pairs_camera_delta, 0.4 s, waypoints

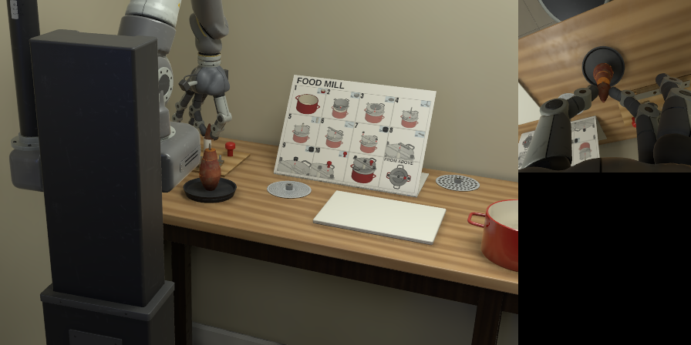R -134 -115 1944, -3 93 37, -74 -27 62, 16, tips 0 -23 176, 30 95 176, 0 17 178, -30 95 176. Base. Camera 791, 2 -93 -36

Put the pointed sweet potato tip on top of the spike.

position x=+1 y=+23 z=+10 grip=-15 thumb thumb_x=+0 thumb_y=+8 thumb_z=-2 index index_x=+0 index_y=+0 index_z=+0 middle middle_x=+0 middle_y=-12 middle_z=-4 ring ring_x=+0 ring_y=+0 ring_z=+0 | base forward=+0 left=+0 turn_left=+0.0
